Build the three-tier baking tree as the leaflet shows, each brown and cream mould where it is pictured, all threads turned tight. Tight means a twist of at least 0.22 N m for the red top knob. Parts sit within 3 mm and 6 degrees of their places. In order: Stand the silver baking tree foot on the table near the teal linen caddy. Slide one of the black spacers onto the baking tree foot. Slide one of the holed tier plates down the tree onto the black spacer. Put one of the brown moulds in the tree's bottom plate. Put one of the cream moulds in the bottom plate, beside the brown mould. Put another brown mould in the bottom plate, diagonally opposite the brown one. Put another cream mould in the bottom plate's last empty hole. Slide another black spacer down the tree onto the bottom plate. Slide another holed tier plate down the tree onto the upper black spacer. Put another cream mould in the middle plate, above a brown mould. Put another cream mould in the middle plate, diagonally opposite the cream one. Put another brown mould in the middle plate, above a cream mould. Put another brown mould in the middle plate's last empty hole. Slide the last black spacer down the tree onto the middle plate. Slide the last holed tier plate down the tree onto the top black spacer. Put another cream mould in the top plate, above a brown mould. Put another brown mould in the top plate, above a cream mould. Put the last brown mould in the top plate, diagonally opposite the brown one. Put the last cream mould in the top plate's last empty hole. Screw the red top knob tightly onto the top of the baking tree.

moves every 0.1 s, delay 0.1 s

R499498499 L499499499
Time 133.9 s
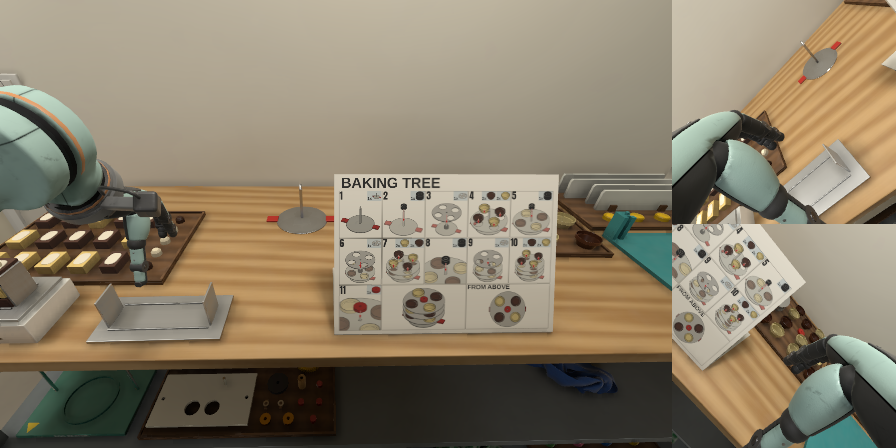C534 R626560326500600500489500599080t513490603i518589604m503590605e635560245 L442565331499600500511500401081t513510603i518411604m503410605e384543270 E494526

R499495498 L499496498e500496499
R499489497e500490498 L499489498e501483496
R499482497501500500500e501481496 L500482497501500500500e501474492
R499476497e501473495 L499476496e502469491
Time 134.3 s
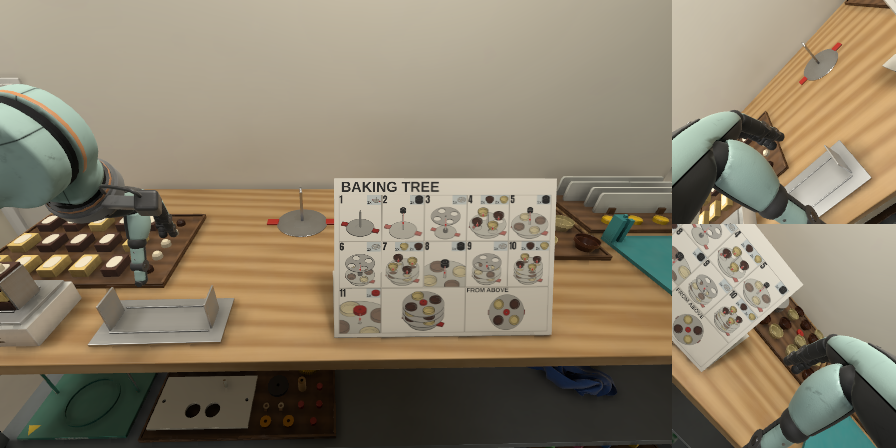C533 R626560327500600500489500599080t513490603i518589604m503590605e635560246 L442564332499600500511500401081t513510603i518411604m503410605e384542269 E494526

R499473497e500469496 L499472497e503468493
R499472498e500469497 L499473499e503470495
R499475500e500471497 L499476500e503472495
R499478500e500474497 L499479500e502476496
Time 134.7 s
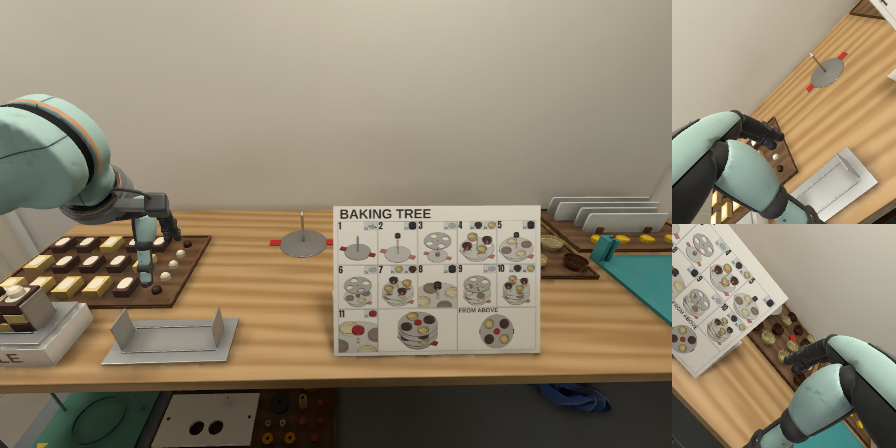C531 R625559332500600500489500599080t513490603i518589604m503590605e634558250 L441564337499600500511500401081t513510603i518411604m503410605e384539272 E494526

R499477499e500474497 L499478500e502476496
R499477499e500473497 L499477499e502475496
R499478499e500473497 L499478499e502475496
R499479499e500475498 L498481499e502478497
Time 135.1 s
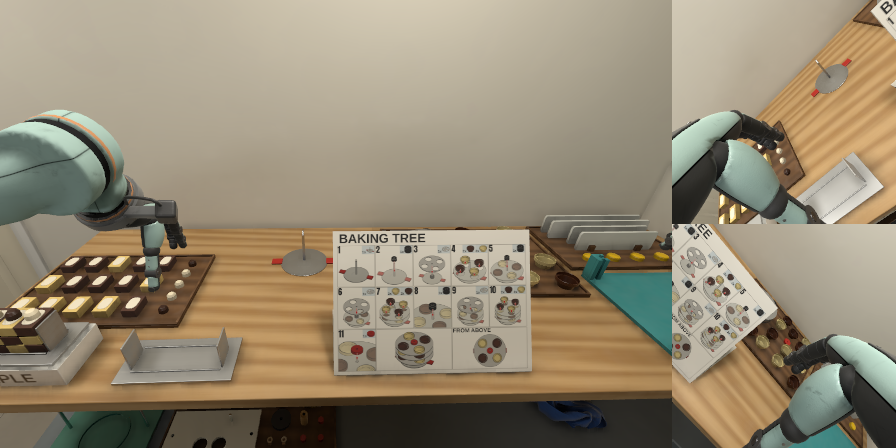C529 R625561337500600500489500599080t513490603i518589604m503590605e634557252 L441565341499600500511500401081t513510603i518411604m503410605e384538274 E494526

R499481499e500477498 L499482499e502479498
R499485499e500478497 L499486500e501480498
R499492500500500500500e500485497 L499493500e501487499
R499498499
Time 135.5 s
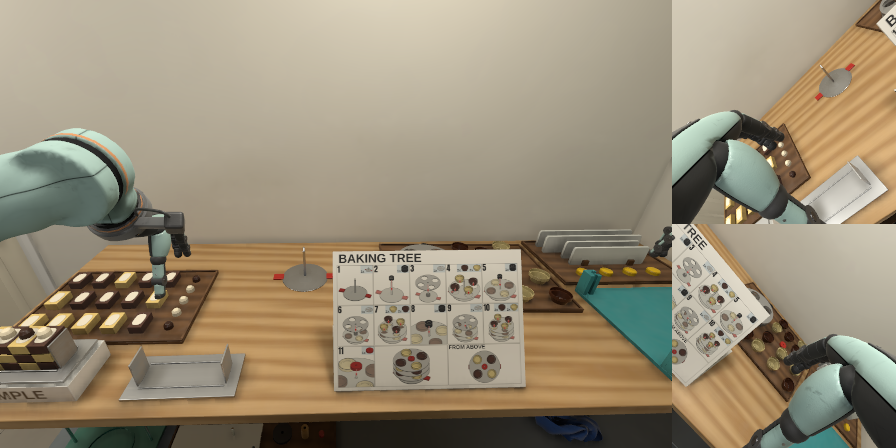C528 R624564340500600500489500599080t513490603i518589604m503590605e634556254 L440568345499600500511500401081t513510603i518411604m503410605e385538275 E494526

hold
hold
hold
hold
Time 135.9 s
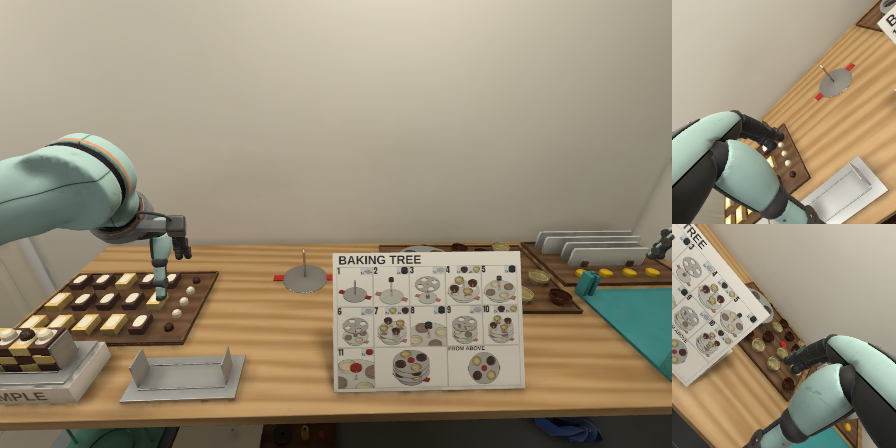C528 R624564340500600500489500599080t513490603i518589604m503590605e634555253 L440569345499600500511500401081t513510603i518411604m503410605e385537275 E494526

hold
L498498500501501500500
L496499505503503500500
L494499509506504500500
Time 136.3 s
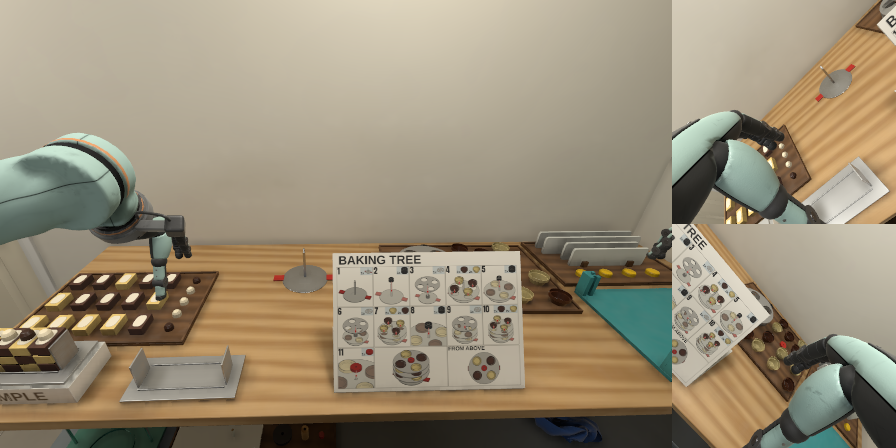C528 R624564340500600500489500599080t513490603i518589604m503590605e634555253 L440569346499600501509501400081t513510603i518411604m503410605e385537275 E494526

L491499513509506501500
L488498516511507502500
L485497518514508503500e492519495
L481496520518510506500e490524493
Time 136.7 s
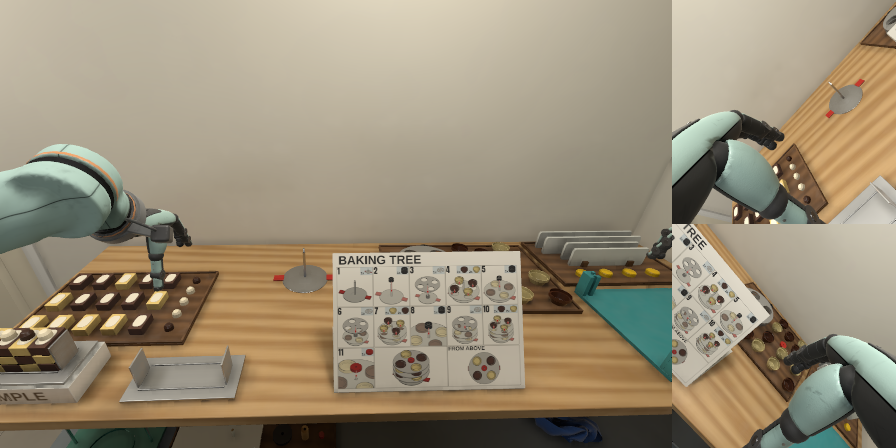C528 R624564340500600500489500599080t513490603i518589604m503590605e634555253 L436568353498599515500515401081t513510603i518411604m503410605e382541274 E494526

Re500502501 L475495522520510509500e489526490
L469493522523510513500e488527486
L464490520525510518500e487526482
L458489515527510524500e488528481
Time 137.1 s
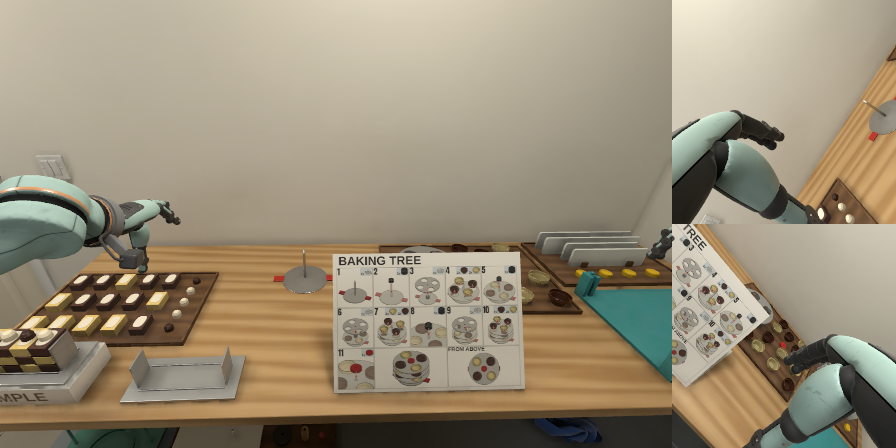C528 R624565340500600500489500599080t513490603i518589604m503590605e634556253 L424566364487588546479543412081t513510603i518411604m503410605e378553269 E494526

L453487510528509531500e487530476
L450485504528507538500e489528475
L450484496527505544500e489527470
L452486488525504551500e490525468
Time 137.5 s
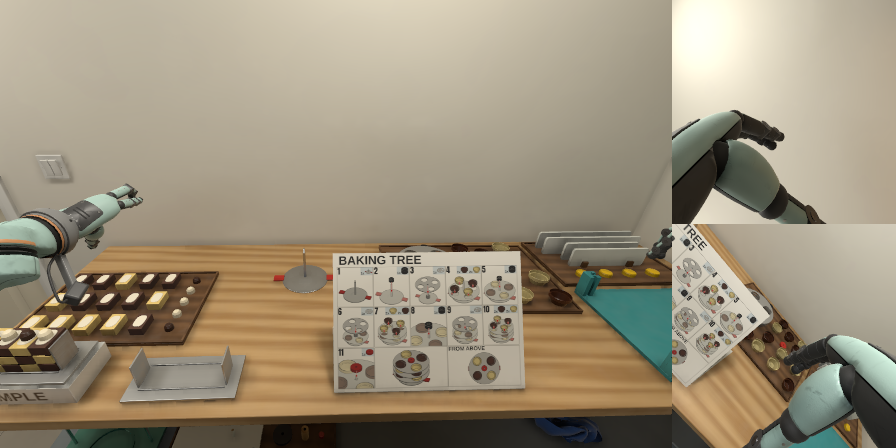C528 R624564340500600500489500599080t513490603i518589604m503590605e634556253 L403559369460548578443554437081t513510603i518411604m503410605e373563259 E494526

L456489480523503557500e491522465
L462494473520502563500e492519462
L470501468517501567500
L477510466512502570500
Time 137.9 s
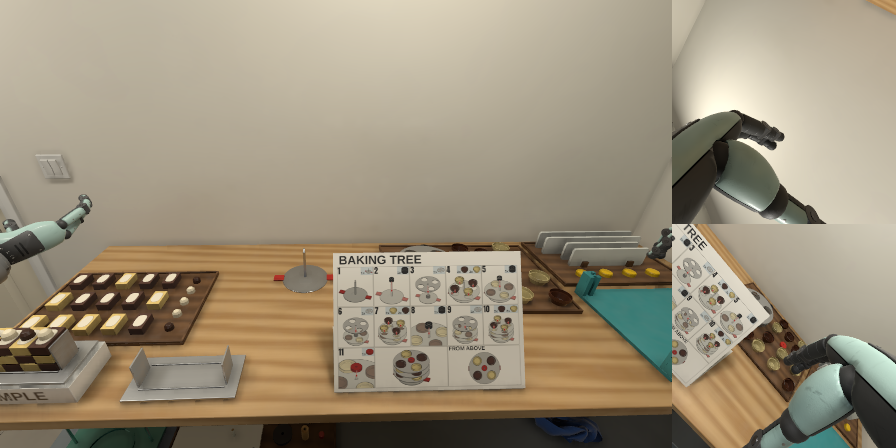C528 R624564340500600500489500599080t513490603i518589604m503590605e634555253 L386553360453479586412502452081t513510603i518411604m503410605e368571243 E494526

L483521464507504572500
L486532463502506572500e498501463
L484541462496509571500e499497464
L480549460490511569500e499489467
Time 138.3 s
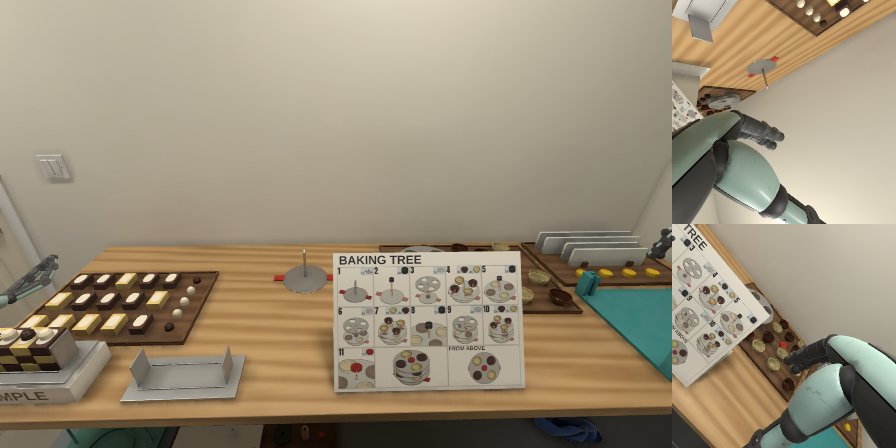C528 R624564340500600500489500599080t513490603i518589604m503590605e634556254 L380564344507447585452424457081t513510603i518411604m503410605e367574226 E494526

L475554457485512565500e500486469
L467554453480514561500e501484471
L460550449476514557500e501480477
L455544446472514552500e502480478
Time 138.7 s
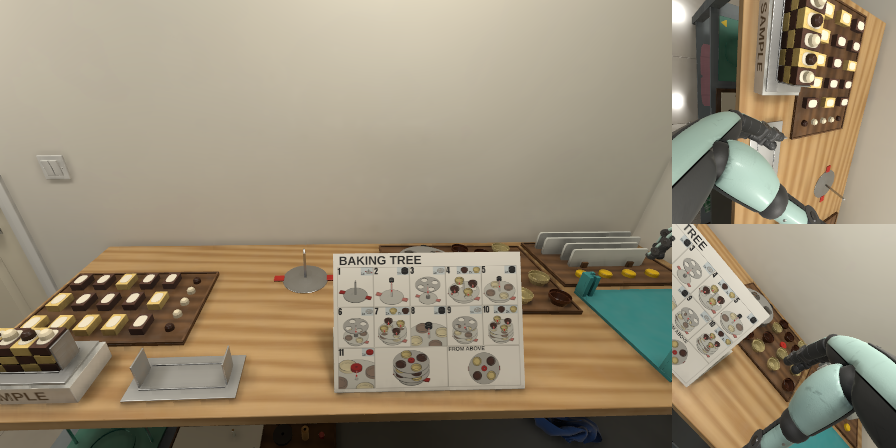C528 R624564340500600500489500599080t513490603i518589604m503590605e634555254 L369590325554503584534408481081t513510603i518411604m503410605e367569212 E494526

L452534444470513546500e502480483
L450524443469512541500e503480485
L452514444469510536500e502481490
L456505448470507531500e502480493
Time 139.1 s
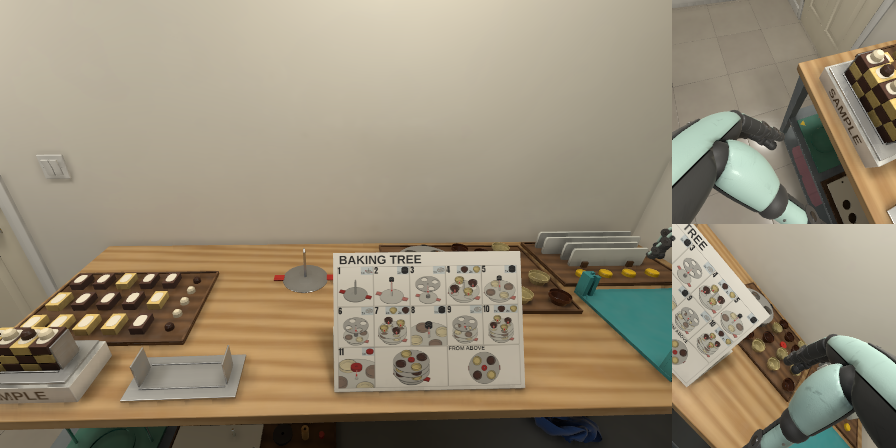C528 R624564340500600500489500599080t513490603i518589604m503590605e634555254 L347606299543570557584446503081t513510603i518411604m503410605e368561203 E494526

L461498452472505526500e502482494
L466493458475504521500e502484496
L472489464478503518500e502486496
L478489471482502514500e501490499
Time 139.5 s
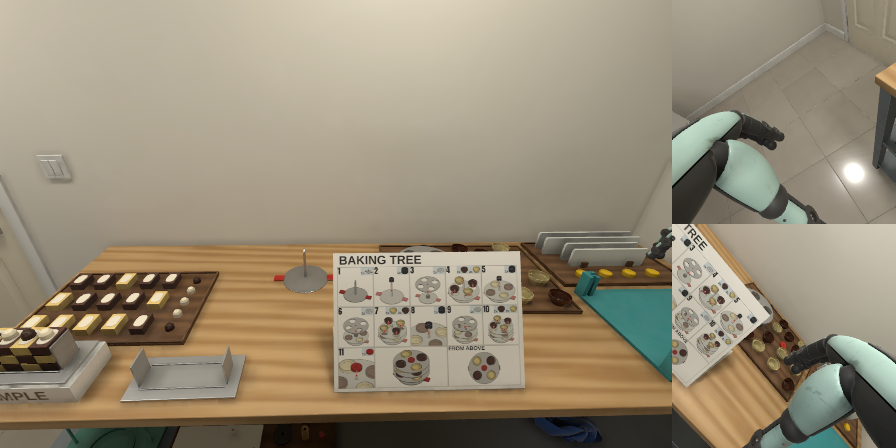C528 R624564340500600500489500599080t513490603i518589604m503590605e634555254 L330606278516597521598482510081t513510603i518411604m503410605e369554200 E494526

L483489477485501511500e501490500
L489491483489500508500e501491500
L494494490493500505500e500496501
L497497496
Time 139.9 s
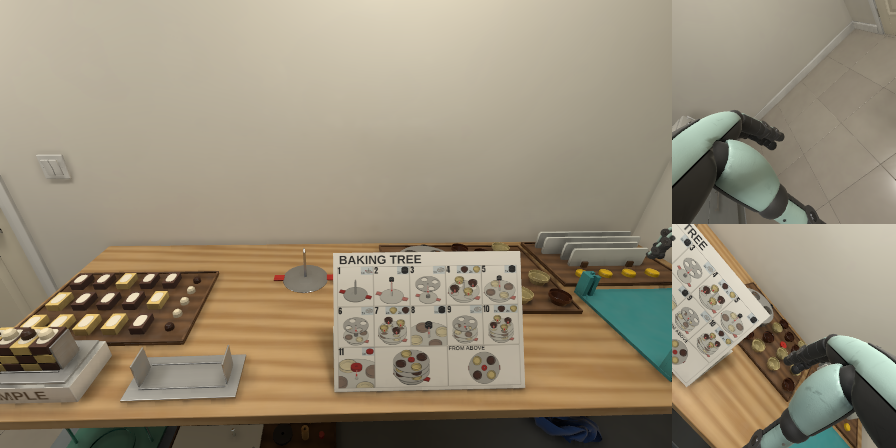C528 R624564340500600500489500599080t513490603i518589604m503590605e634555254 L323602268501600502599498510081t513510603i518411604m503410605e370550199 E494526

hold
hold
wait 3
L501497499
hold
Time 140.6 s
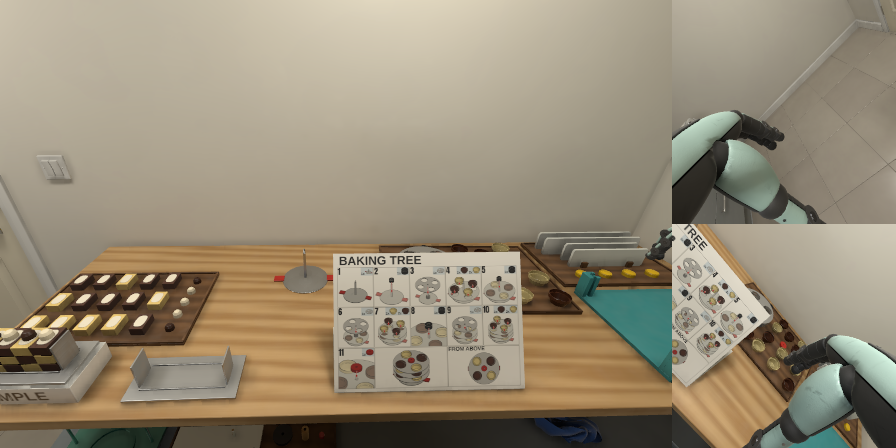C528 R624564340500600500489500599080t513490603i518589604m503590605e634556254 L322602268500600500599500510081t513510603i518411604m503410605e369550199 E494526

hold
hold
B500501498
B500503494
B500506487
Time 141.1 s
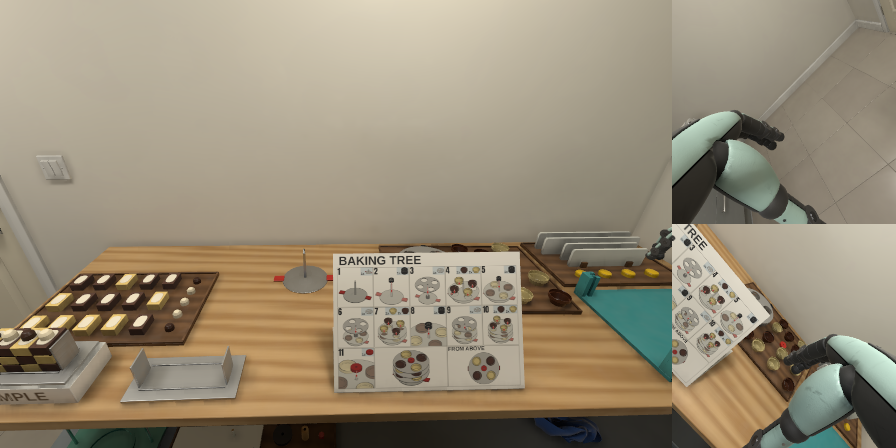C528 R624564340500600500489500599080t513490603i518589604m503590605e634556254 L323602267500600500599500510081t513510603i518411604m503410605e369550199 E494526

B499509481
B499512474
B499515468
B499518462
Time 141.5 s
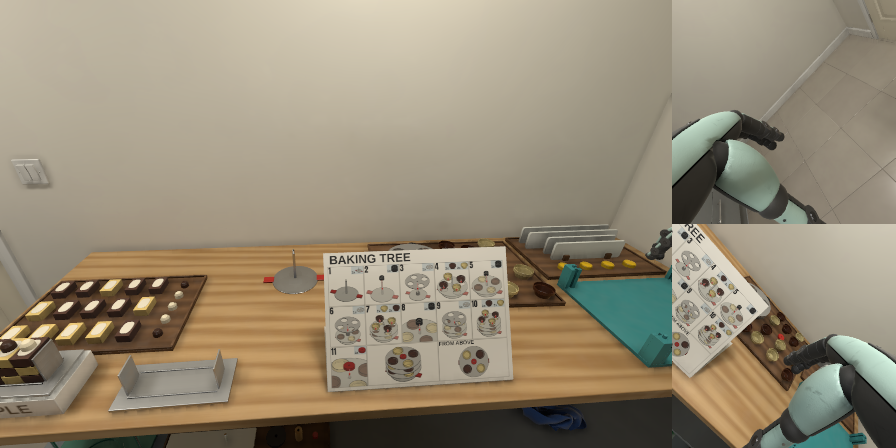C528 R624564340500600500489500599080t513490603i518589604m503590605e633556254 L322601267500600500599500510081t513510603i518411604m503410605e369550199 E494526

B500521457
B500523451
B499526445
B499528441
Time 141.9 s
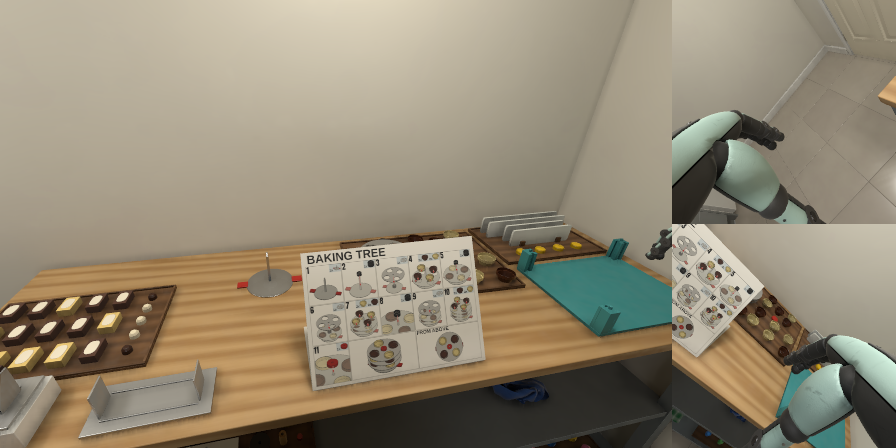C528 R624564340500600500489500599080t513490603i518589604m503590605e634556254 L322602268500600500599500510081t513510603i518411604m503410605e369550199 E494526

B500530437
B500532433
B499534429
B499535426
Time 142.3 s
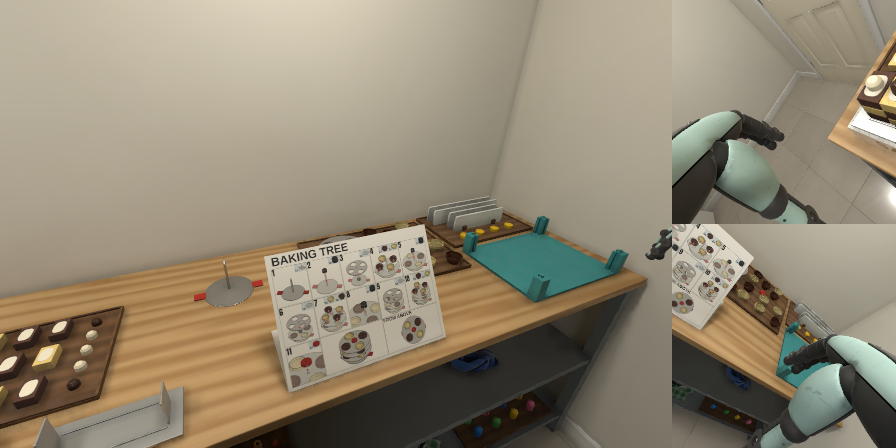C528 R624564340499600500489500599080t513490603i518589604m503590605e633556254 L322601268500600500599500510081t513510603i518411604m503410605e369550199 E494526

B500537422
B500538420
B500538419
B500539418
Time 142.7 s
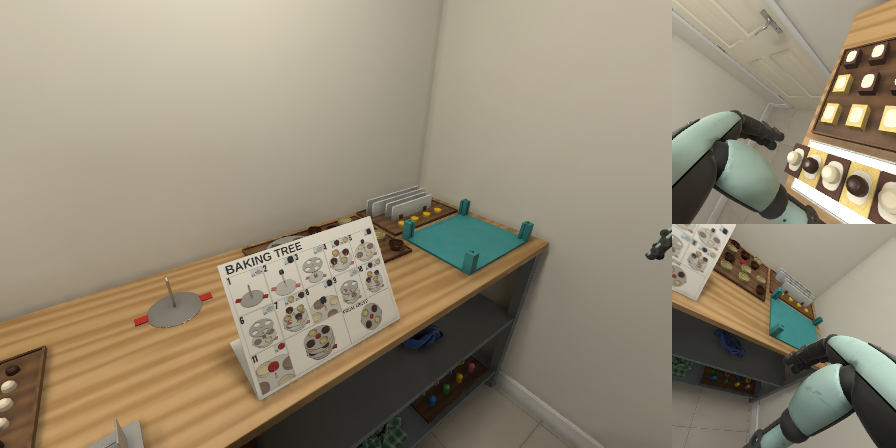C528 R624564340500600500489499599080t513490603i518589604m503590605e634556254 L323602268500600500599500510081t513510603i518411604m503410605e369550199 E494526

B500539417
B501539417
B501539417
B500539418
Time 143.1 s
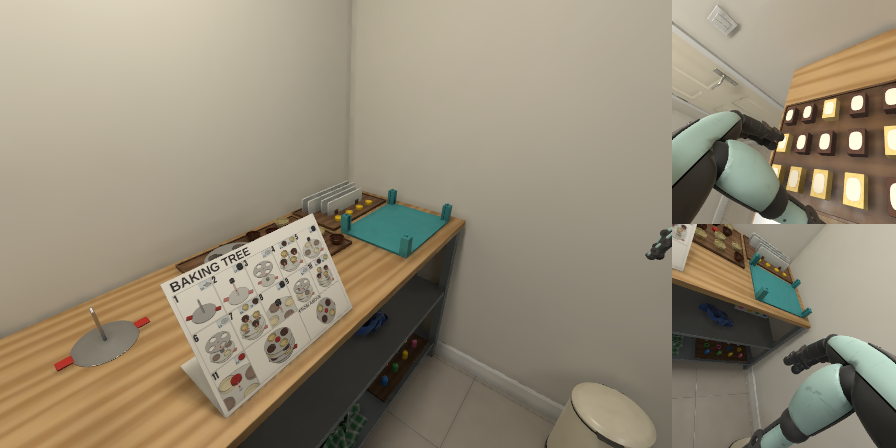C528 R624564340500600501489499599080t513490603i518589604m503590605e634556255 L323602268500600500599500510081t513510603i518411604m503410605e369550200 E494526

B500539419
B500538421
B500536423
B500535426
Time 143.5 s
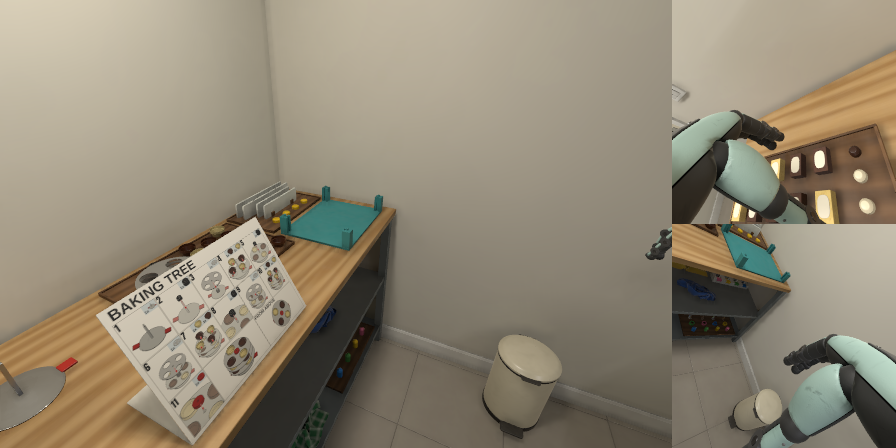C528 R624564340500600500489500599080t513490603i518589604m503590605e634556254 L323602268500600500599500510081t513510603i518411604m503410605e370550199 E494526

B500534429
B499532432
B499530436
B500528441
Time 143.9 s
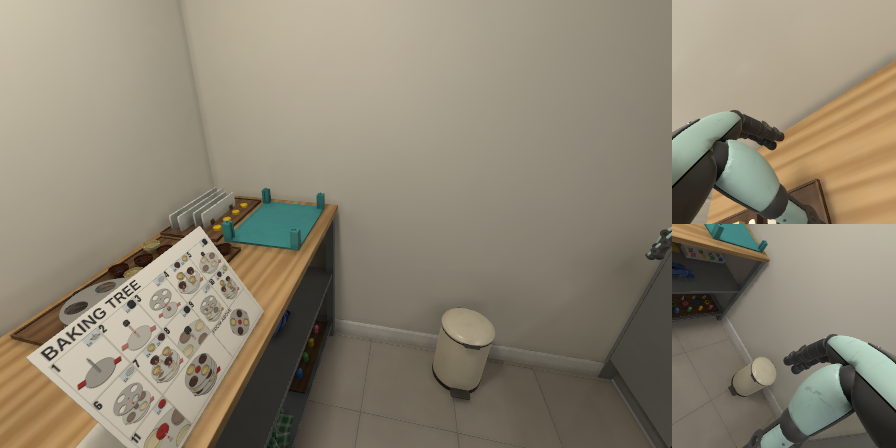C528 R624564340500600500489500599080t513490603i518589604m503590605e634556254 L323602268500600500599500510081t513510603i518411604m503410605e370550199 E494526

B500525446
B499523451
B499521457
B499518463
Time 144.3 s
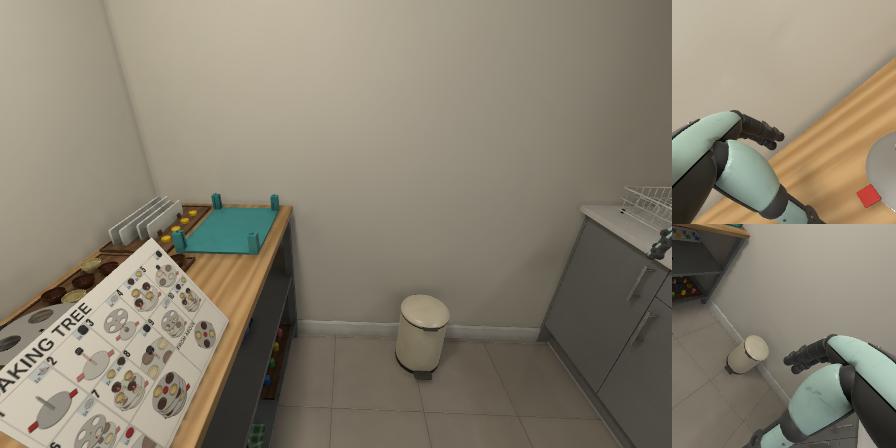C528 R624564340500600500489500599080t513490603i518589604m503590605e634556254 L323602268500600500599500510081t513510603i518411604m503410605e370550199 E494526

B500515468
B500512474
B499509481
B499506487
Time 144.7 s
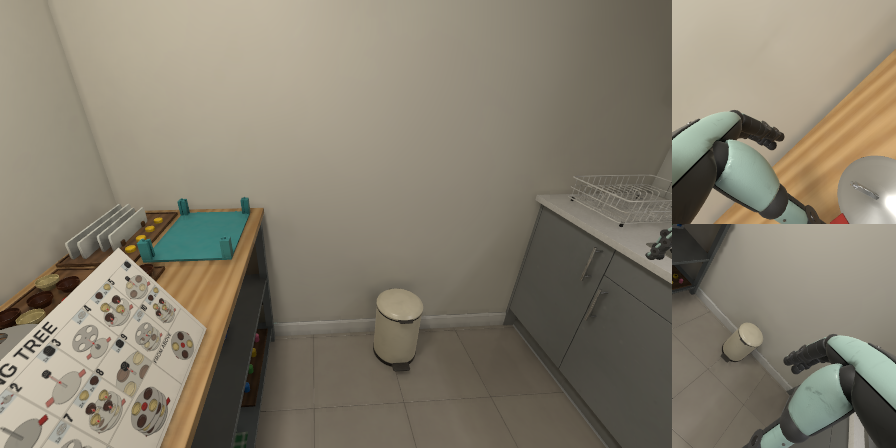C528 R624564340500600500489500599080t513490603i518589604m503590605e635556254 L323602268500600500599500510081t513510603i518411604m503410605e370550199 E494526

B500503493
hold
hold
hold
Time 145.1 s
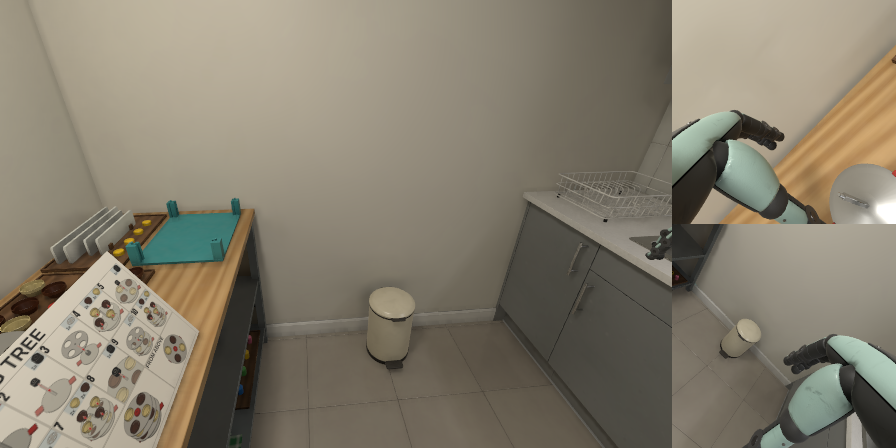C528 R624564340500600500489500599080t513490603i518589604m503590605e634556254 L323602268500600500599500510081t513510603i518411604m503410605e370550199 E494526

hold
hold
hold
Li499500500m500507500
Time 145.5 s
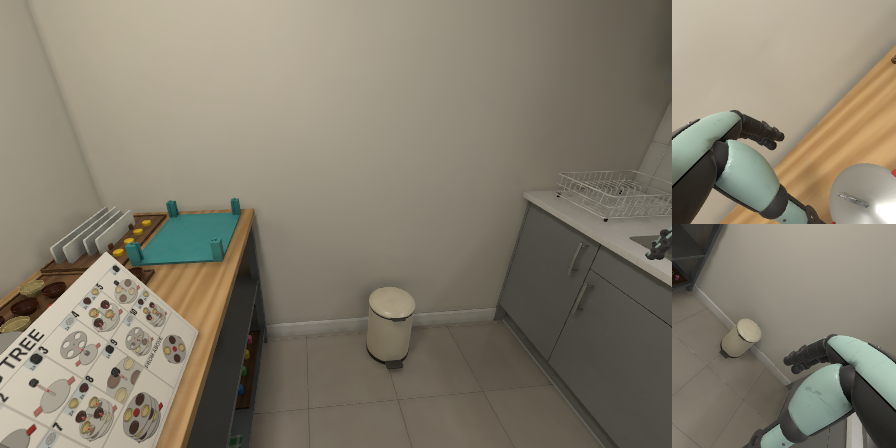C528 R624564340500600500489500599080t513490603i518589604m503590605e634556254 L323602267500600500599500510081t513510603i518411604m503410605e369550199 E494526

Li498500500m500525495
Li496500500m501544478
Li496500500m502543461
Lm501526464
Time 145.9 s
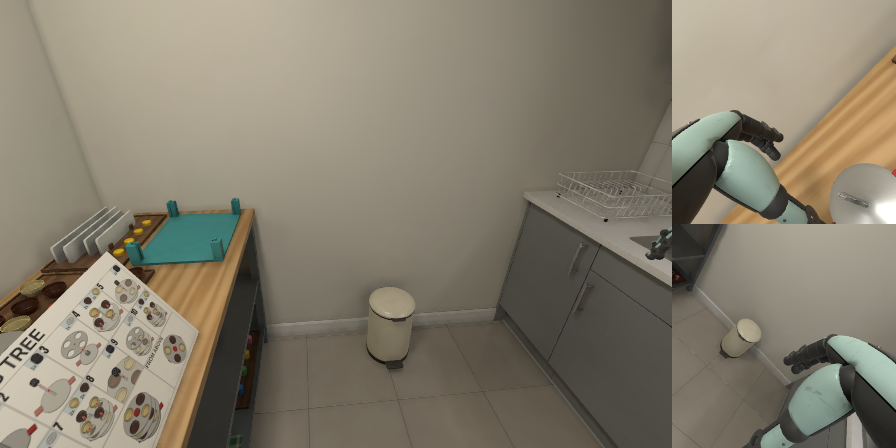C528 R624564340500600500489500599080t513490603i518589604m503590605e634556254 L323602267500600500599500510073t513510603i516411604m504438599e370550199 E494526

Lm501508483
Lm500502494
Lm500500497
L500500499t500497501i500504501
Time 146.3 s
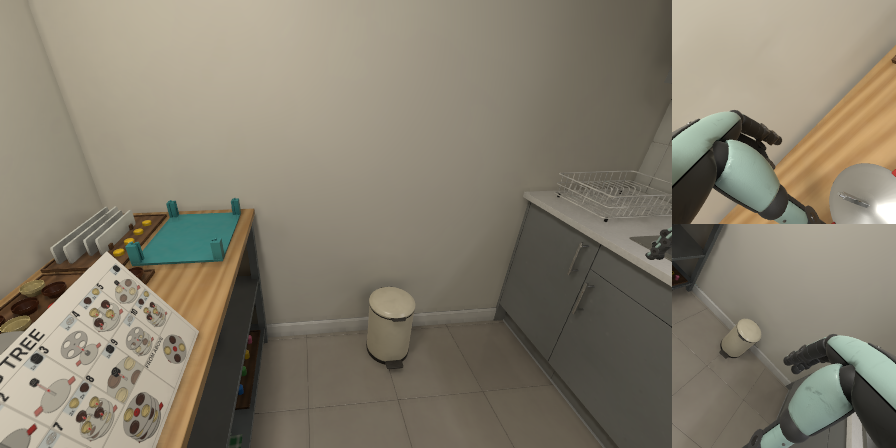C528 R624564340500600500489500599080t513490603i518589604m503590605e634556254 L323602267500600500599500510060t513511603i513412604m505463565e370550199 E494526

L500505499t500491501i500509501
L499513499t500489501i500512500
L498524497t500488500i500508499
L498534496t500489500
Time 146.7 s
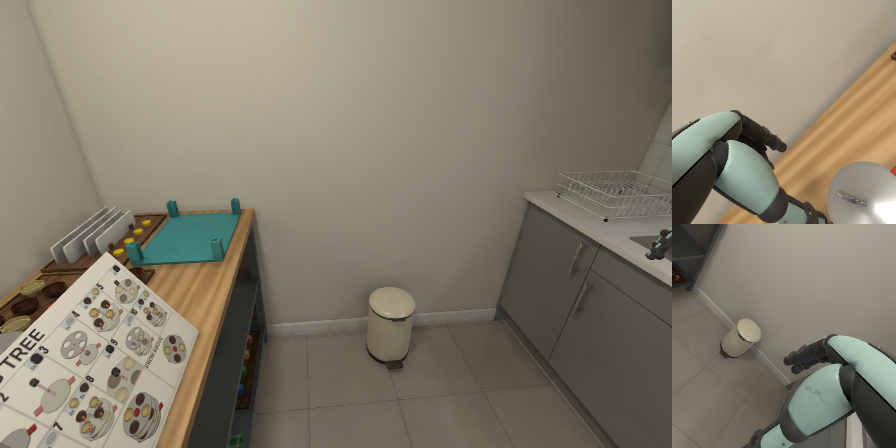C528 R624564340500600500489500599080t513490603i518589604m503590605e634556254 L322606267500600500599500510044t513501605i513425607m505463563e369551199 E494526

L497537496t500488500i500506499
L497535497t500488500i500511500
L498526498t500489500i500512500
L499515498t500498500i500504500
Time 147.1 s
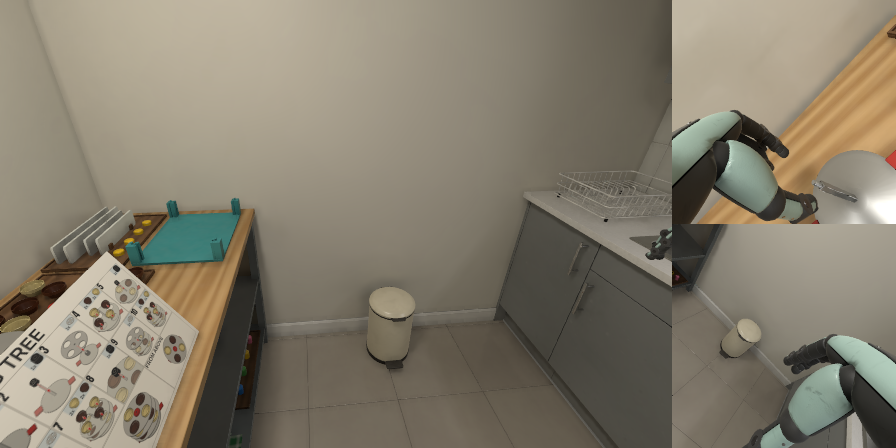C528 R624564340500600500489500599080t513490603i518589604m503590605e634556254 L321623266500600500599500510026t513487605i513434605m505463563e369555201 E494526

L500506498t501485497i502516497m500500498
Lt500499500i500503500m500500499
Lt500495499i500506499
Lt499503501i498495501m500500501
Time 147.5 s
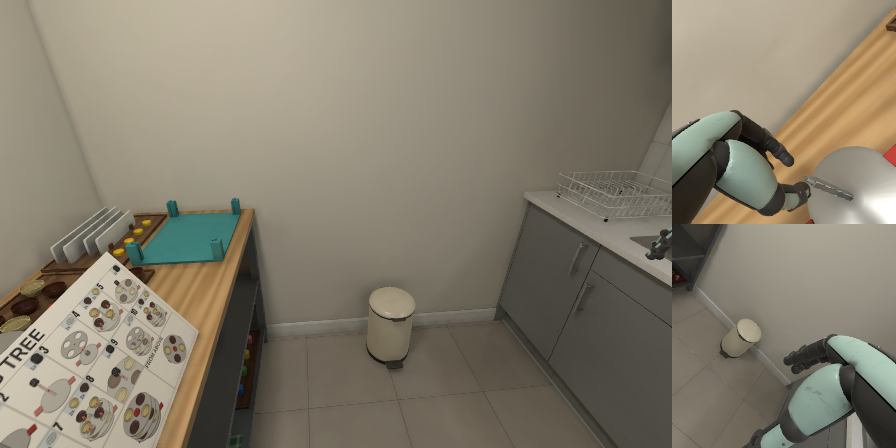C528 R624564340500600500489500599080t513490603i518589604m503590605e634556254 L321626265500600500599500510013t513479604i514444605m505463562e368556201 E494526

L500499500t499499501i499499501
L500503500t500499500i500501500
L500508500t500490498i501510498m500500498
L500514500t500499500i500501500m500501500e498498508
L500518500m500500501e498496509
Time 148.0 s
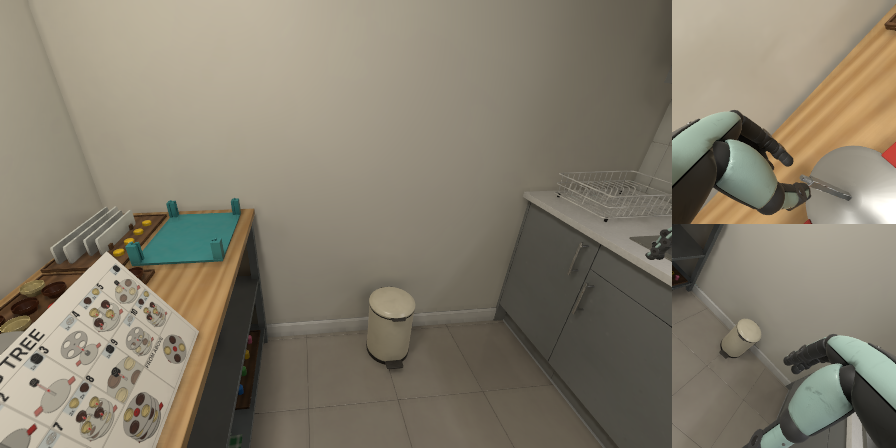C528 R624564340500600500489500599080t513490603i518589604m503590605e634556254 L321628266500600500599500510010t513477604i513446605m505463562e368557202 E494526

L500519500m500500501e498499509
L500518500e498504508
L500514500e499509503
L500509499
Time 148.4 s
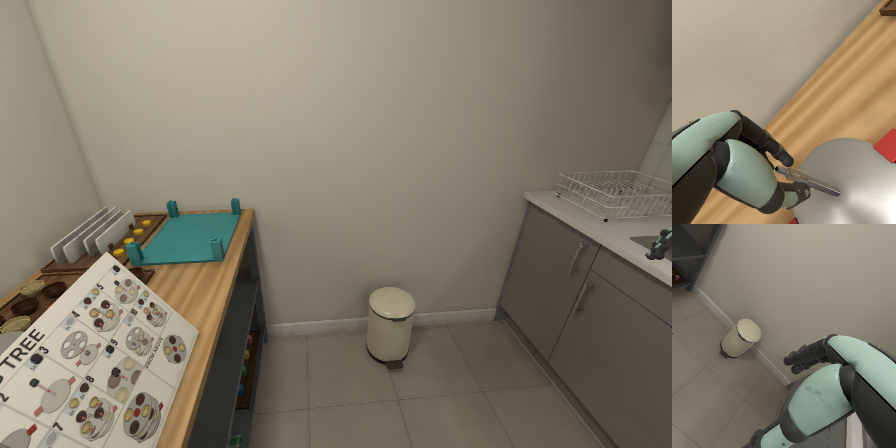C528 R624564340500600500489500599080t513490603i518589604m503590605e634556254 L321636266500600500599500510011t513478605i513444605m505463562e367557206 E494526

L501504499
L501500500
hold
Lt500496500i500503500
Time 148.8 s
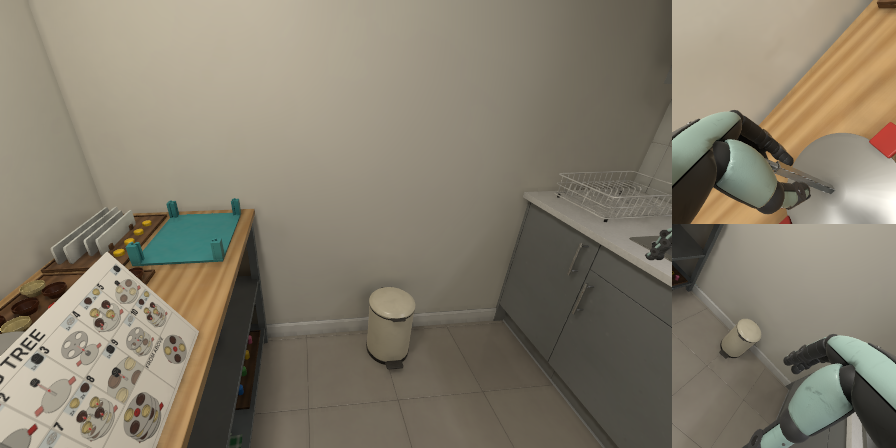C528 R624564340500600500489500599080t513490603i518589604m503590605e634556254 L321639266500600500599500510011t513478605i513444605m505463562e367560206 E494526

Lt500494500i500505500
Li500505500
Lt500495500i500505500
Lt500495500i500505500
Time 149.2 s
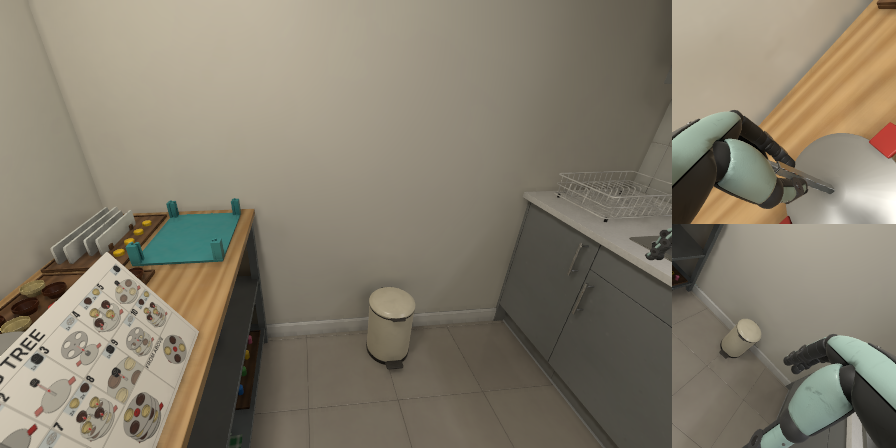C528 R624564340500600500489500599080t513490603i518589604m503590605e634556254 L321639266500600500599500510004t513472605i513449605m505463562e367560206 E494526

Lt500495500i501505500
Lt500500499i501506500
Lt501495498i501505498
Lt501488496i502512495m500500498
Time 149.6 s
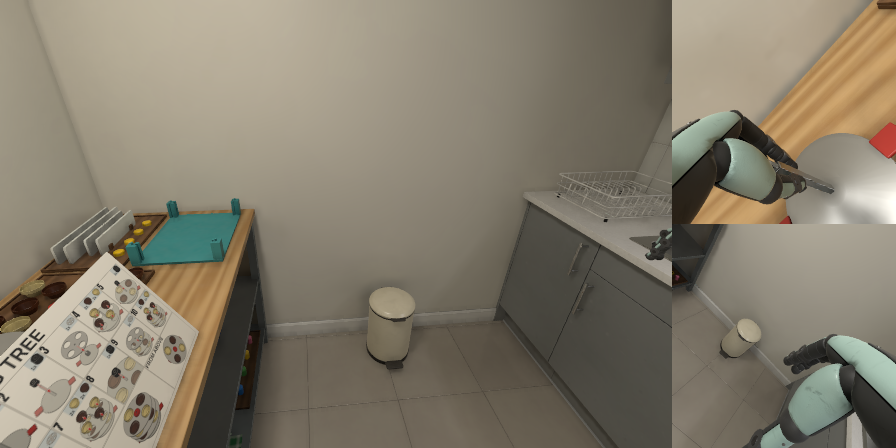C528 R624564340500600500489500599080t513490603i518589604m503590605e634556254 L321639266500600500599500510000t513470605i514452606m505463562e367560206 E494526

Lt501484494i502514493m500500497
Lt501488496i502510496
Lt501486495i502512495m500500497
Li502513495
L500498500m500500497
hold
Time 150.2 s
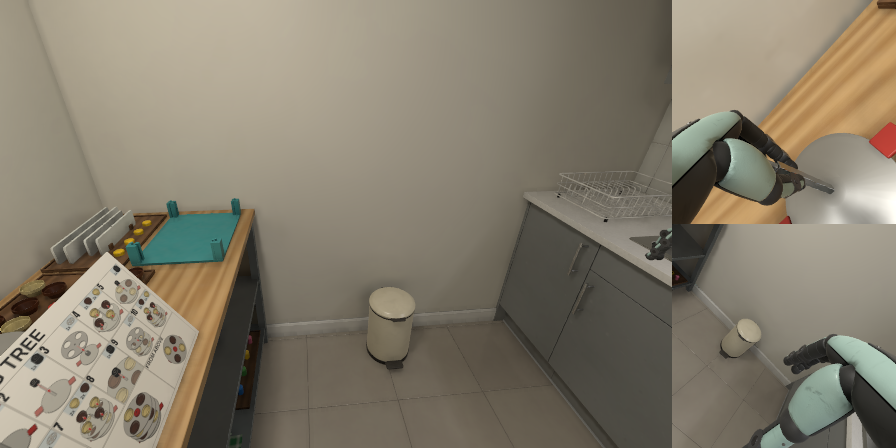C528 R624564340500600500489500599080t513490603i518589604m503590605e634556254 L321639266500600500599500510000t513469604i514454605m505463558e367560206 E494526

Lt502486495m500500497
hold
L500497500
L500494500m500500498
L500491500
L501488500t501484494i503515493m500500498
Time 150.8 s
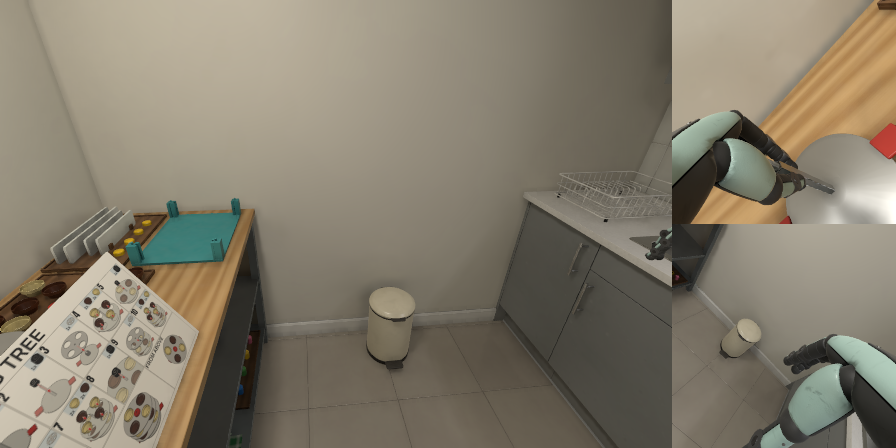C528 R624564340500600500489500599080t513490603i518589604m503590605e634556254 L321639266500600500599499510000t513469604i513453605m505463555e368559206 E494526

L502483500t502482493i504517492m500500498
L502477500t502480492i504519491
L502473499
L502470499
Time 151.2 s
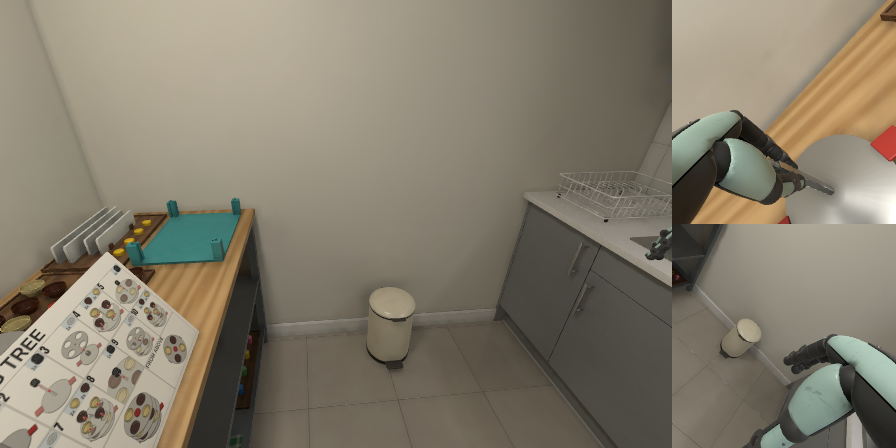C528 R624564340500600500489500599080t513490603i518589604m503590605e634556254 L321632266500600500599499510000t513469604i514454605m505463553e368554206 E494526

L507471500
L516476501
L520484501
L519490501
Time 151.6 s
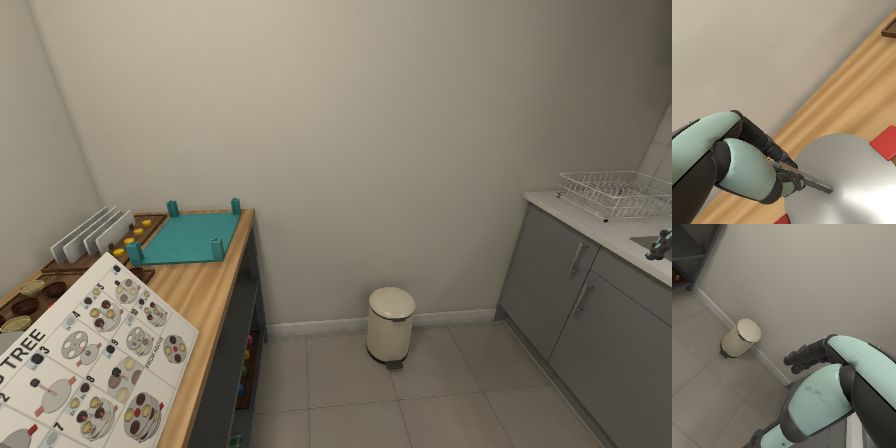C528 R624564340500600500489500599080t513490603i518589604m503590605e634556254 L326622266500600500599500510000t513469604i514454605m505463553e369549202 E494526

L515494501
L510496501
L505497501
L502497500
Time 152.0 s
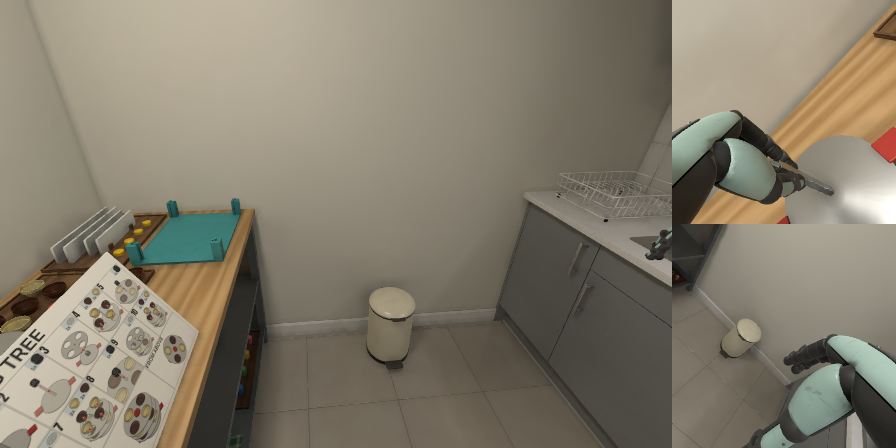C528 R624564340500600500489500599080t513490603i518589604m503590605e634556254 L331621267500600500599500510000t513469604i514454605m505463553e369548201 E494526

L501497499
hold
hold
B502500500
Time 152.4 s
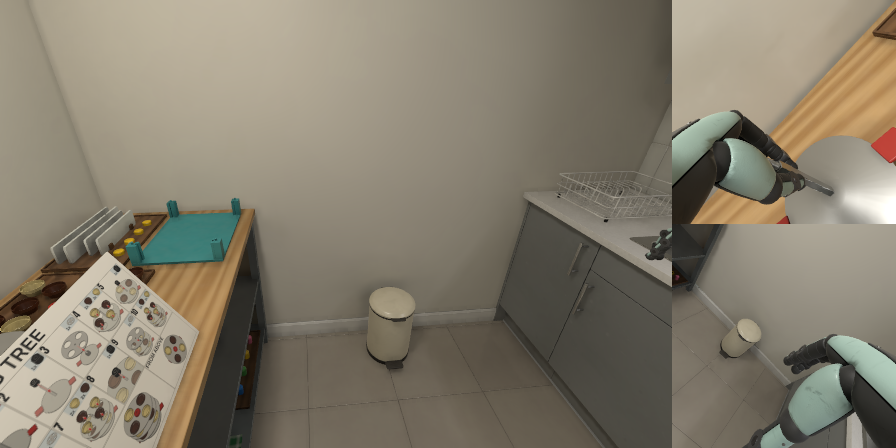C528 R624564340500600500489500599080t513490603i518589604m503590605e634556254 L331621267500600500599500510000t513469604i514454605m505463553e369548201 E494526

B507500500
B515500500
B523500500
B530500500
